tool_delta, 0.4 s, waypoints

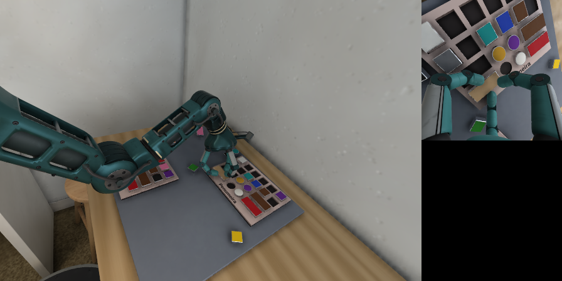R 98 450 452, 22 91 -34, -49 -20 -85, 28, tips 0 -24 137, 17 10 135, -20 12 137. Base. Camera 476, 7 58 81, 99 -12 0

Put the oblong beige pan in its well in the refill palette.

R502501494500500500502t500499500i501501500m499501500 B500500500
